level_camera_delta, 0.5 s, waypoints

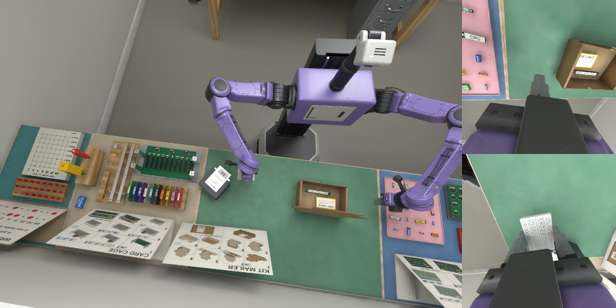R 56 1128 239, 0 100 1, -8 1 -100, 54. L 648 1104 102, -17 98 3, -97 -17 16, 0. Base. Camera 1243, -2 96 29, 100 2 0

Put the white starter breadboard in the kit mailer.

R679495455499504500495 L500500500 B500500500
